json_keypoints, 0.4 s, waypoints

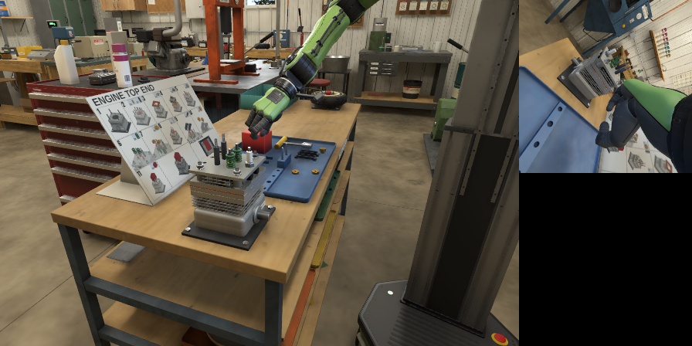R 366 -522 961, 18 -43 -89, 98 18 11, 14, tips 17 26 105, 17 66 107, 6 43 73, -10 40 65. Base. Camera 1035 -26 1240, -74 -53 -42, -59 81 -1
{"arm": {"points": [344.3, -470.2, 1067.1, 349.5, -524.6, 959.0, 382.3, -518.7, 962.8], "thumb": [16.7, 26.2, 105.4], "index": [17.5, 66.3, 106.7], "middle": [6.2, 43.2, 73.2], "ring": [-10.0, 40.3, 65.1]}, "base": [0.0, 0.0, 0.000]}

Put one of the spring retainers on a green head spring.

{"arm": {"points": [224.8, -452.8, 1028.4, 220.1, -478.7, 909.8, 257.0, -467.5, 912.1], "thumb": [16.7, 23.0, 105.9], "index": [16.8, 70.1, 107.6], "middle": [6.2, 43.8, 73.9], "ring": [-10.1, 39.9, 66.2]}}
